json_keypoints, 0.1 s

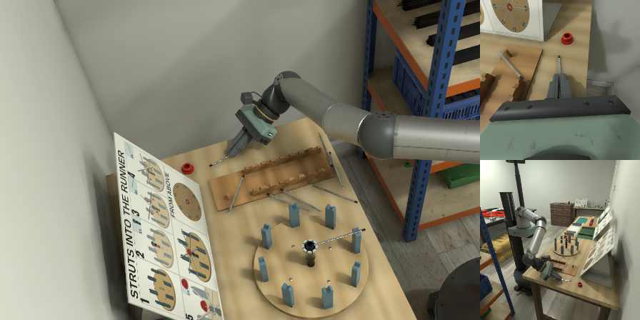R 653 -462 15, 78 19 -59, 24 -97 0, 3. Base. Camera 782 581 1313, -8 -61 -79, -96 27 -11
{"arm": {"points": [559.6, -485.8, 86.7, 650.6, -451.3, 15.5, 656.1, -473.7, 15.5]}, "base": [0.0, 0.0, 0.000]}

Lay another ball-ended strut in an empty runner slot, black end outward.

{"arm": {"points": [559.0, -459.5, 107.9, 650.9, -427.6, 36.8, 655.5, -447.2, 36.8]}, "base": [0.0, 0.1, 0.000]}
